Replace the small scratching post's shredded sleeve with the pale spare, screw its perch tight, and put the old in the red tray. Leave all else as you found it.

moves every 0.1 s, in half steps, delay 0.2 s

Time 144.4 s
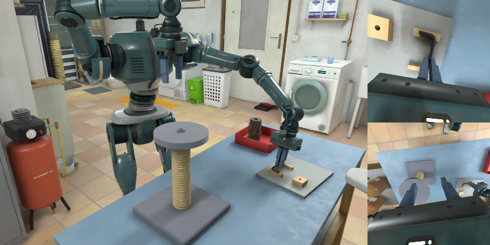C521 R489547465500600500556500583060e414493468 L593641490480597483434500575006e571551556

hold
L500500500500500500518
hold
hold
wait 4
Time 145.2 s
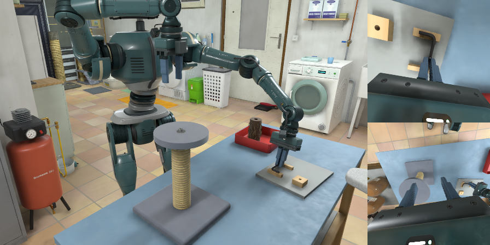C521 R489547465500600500556500583060e414493468 L593641490480597483434500575010e571551556

hold
L500496500
L500480500
L500460500500500500536
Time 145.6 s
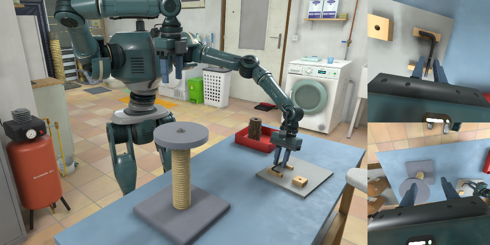C521 R489547465500600500556500583060e414493468 L593641490480597483434500575024e571551556

L498438504
L492422507
L482408515e522428544
L473400524
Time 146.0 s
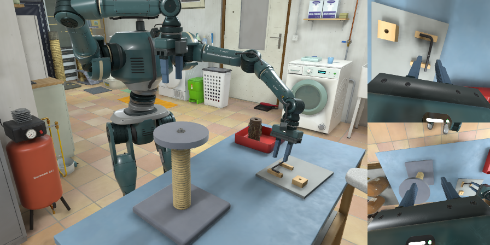C521 R489547465500600500556500583060e414493468 L592629491481597483434500575043e574543561

L467398527e515440568
L467408527e511460563
L474426522e506470547
L485450515e503480529
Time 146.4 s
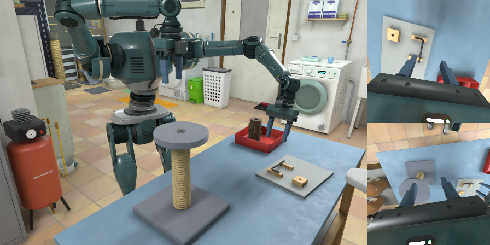C521 R489547465500600500556500583060e414493468 L587610495481597483434500575060e577531571

L492478507e500490512
L497494501
L500500500
hold
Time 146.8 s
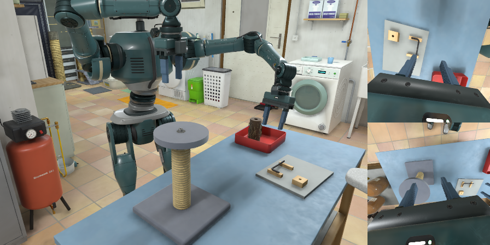C521 R489547465500600500556500583060e414493468 L584601498481597483434500575060e578527578

hold
hold
hold
hold
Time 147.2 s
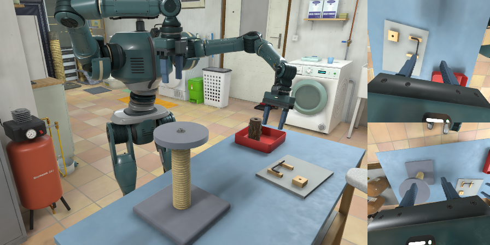C521 R489547465500600500556500583060e414493468 L584601498481597483434500575060e578527578

hold
hold
hold
hold
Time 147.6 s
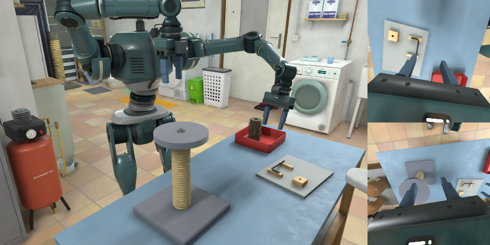C521 R489547465500600500556500583060e414493468 L584601498481597483434500575060e578527578

done
